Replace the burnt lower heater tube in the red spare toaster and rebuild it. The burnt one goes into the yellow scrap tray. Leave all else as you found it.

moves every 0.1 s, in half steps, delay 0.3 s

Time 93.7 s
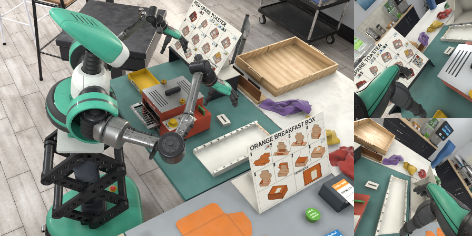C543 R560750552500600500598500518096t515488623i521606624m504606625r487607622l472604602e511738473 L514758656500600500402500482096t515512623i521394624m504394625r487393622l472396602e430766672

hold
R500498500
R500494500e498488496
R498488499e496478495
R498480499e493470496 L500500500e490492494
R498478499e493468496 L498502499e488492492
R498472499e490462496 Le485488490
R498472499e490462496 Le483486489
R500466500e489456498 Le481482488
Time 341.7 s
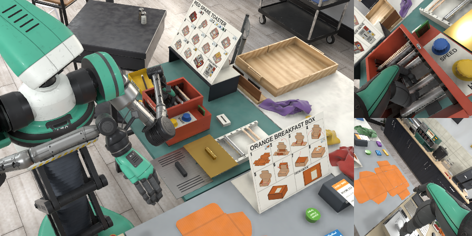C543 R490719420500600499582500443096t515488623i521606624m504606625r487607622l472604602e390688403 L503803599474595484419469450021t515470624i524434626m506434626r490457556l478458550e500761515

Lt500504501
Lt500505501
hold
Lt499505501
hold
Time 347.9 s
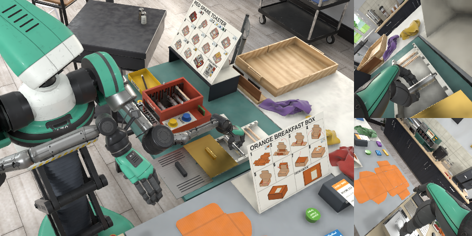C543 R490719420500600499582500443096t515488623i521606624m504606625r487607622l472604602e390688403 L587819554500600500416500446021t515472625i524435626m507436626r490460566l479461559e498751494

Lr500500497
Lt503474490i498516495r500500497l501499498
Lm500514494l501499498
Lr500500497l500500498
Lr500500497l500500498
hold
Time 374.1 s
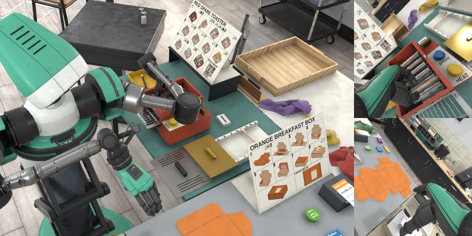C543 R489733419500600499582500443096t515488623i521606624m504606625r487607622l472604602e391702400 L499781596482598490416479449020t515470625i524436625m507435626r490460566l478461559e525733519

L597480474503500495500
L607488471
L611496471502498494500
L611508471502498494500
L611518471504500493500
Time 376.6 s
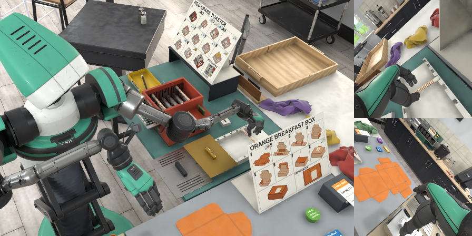C543 R490733420500600499582500443096t515488623i521606624m504606625r487607622l472604602e391702400 L609810567499600500415499447021t515471625i524435625m507435626r490460566l478461559e519747509

hold
hold
L501500503
hold
hold
hold
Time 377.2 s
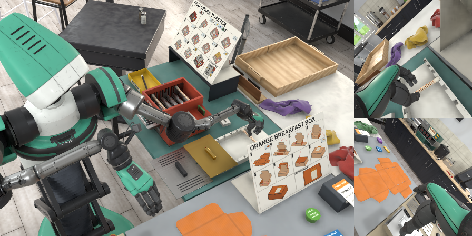C543 R489733419500600499582500443096t515488623i521606624m504606625r487607622l472604602e391702400 L609810567500600500415500447021t515471625i524435625m507435626r490460566l478461559e519747508

L498516499
L497534498e498508506
L498540499
L500532500
L500522500
L498514499
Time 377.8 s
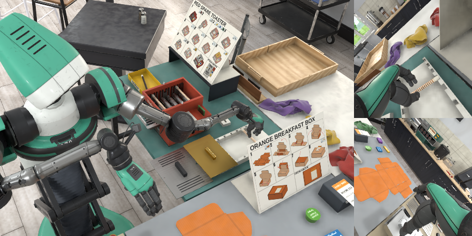C543 R489733419500600499582500443096t515488623i521606624m504606625r487607622l472604602e391702400 L609813567500600500415500447021t515471625i524435625m507435626r490460566l478461559e519749509

hold
hold
hold
Lt500494500i500505500m500506499
hold
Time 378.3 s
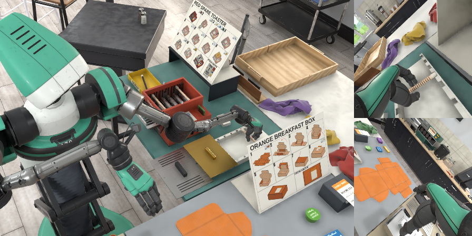C543 R489733419500600499582500443096t515488623i521606624m504606625r487607622l472604602e391702400 L609819567500600500415500447021t515471625i524435625m507435626r490460566l478461559e519750511

Li500505500m500506500
Lt500495500i500505500m500505500
Lt500495500i500505500m499500500
Lt500495500i500506500
Lt500496499i500502499m499504499
L500500500t500492497i499504498m500506498r500500498l501500499
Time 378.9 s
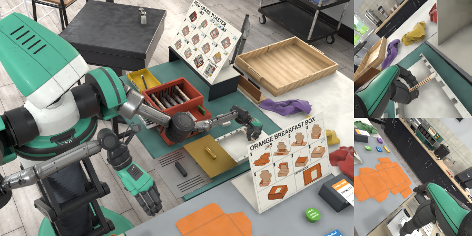C543 R489733419500600499582500443096t515488623i521606624m504606625r487607622l472604602e391702400 L609819567500600500415500447009t515465625i524441626m507441626r490460566l478461559e519750511

Lt501488495i498506497m500508497r500500497l501500497
hold
Lt501488496i499507498r500500497l501500497
Lr500500497
Lr500500497l500500498
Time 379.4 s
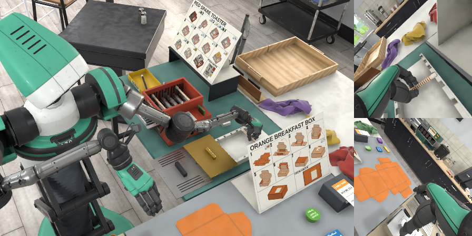C543 R489733419500600499582500443096t515488623i521606624m504606625r487607622l472604602e391702400 L609819567500600500415500447006t515463625i524442626m506443626r490460564l479461558e519750511

hold
Lr500500497l500500498
hold
Lr500499498l500499498
L498498499
L499498497
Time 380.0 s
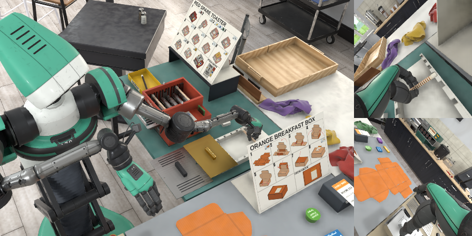C543 R489733419500600499582500443096t515488623i521606624m504606625r487607622l472604602e391702400 L609819567500600500415500447006t515463624i524443626m506443625r491460560l479461554e519750511

Lr499499499l500499499
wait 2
L498480499r500499499l500499499
L497462501
L492456502
L482462505
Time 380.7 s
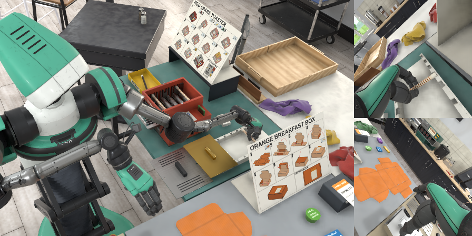C543 R490733420500600499582500443096t515488623i521606624m504606625r487607622l472604602e391702400 L609819567500600500415500447006t515463624i524443626m506443625r490459557l478459551e519750511

L460458517
L438448527
L419440534498500499500e492472452
L412436534e494470458
L408434536e494472468
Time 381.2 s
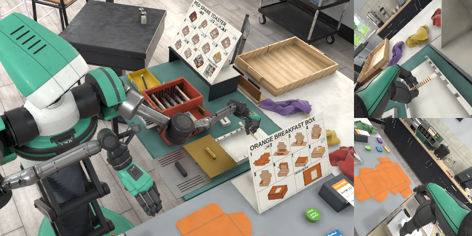C543 R490733419500600499582500443096t515488623i521606624m504606625r487607622l472604602e391702400 L603808569500600500415500447006t515463624i524443626m506443625r490458556l478458551e518747505

L408434536
L407434538
L408436536499500502500
L407436538497500501500
L405442537
